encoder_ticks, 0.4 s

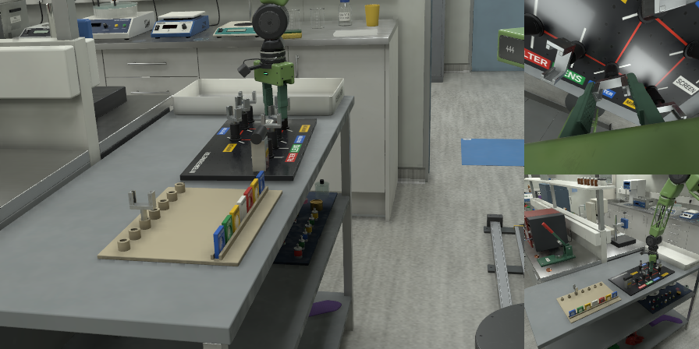R joints 19 52 115 1 13 -41, 739 -234 81, 0 0 -100, 36 -93 0, 48. Torso joints 849. Base. Camera 1199 1561 546, -21 -92 -32, -97 24 -6
2265,2637,3360,2054,2195,1586,48,849,0,0,2048

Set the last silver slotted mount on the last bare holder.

2265,2637,3360,2054,2195,1586,62,849,0,0,2048
